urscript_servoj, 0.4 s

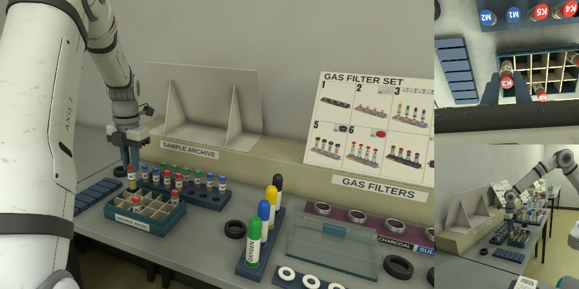R joints -43 36 92 0 51 30, 487 397 121, 0 1 -100, 22 -98 0, 21. Torso joints 524. Camera 42 -227 486, 75 54 -37, 60 -80 3
servoj([-0.7480, 0.6360, 1.6022, 0.0018, 0.8969, 0.5291])
rq_move(206)
set_torso([0.524])

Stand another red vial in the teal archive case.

servoj([-0.7496, 0.6924, 1.6237, 0.0018, 0.8184, 0.5306])
rq_move(255)
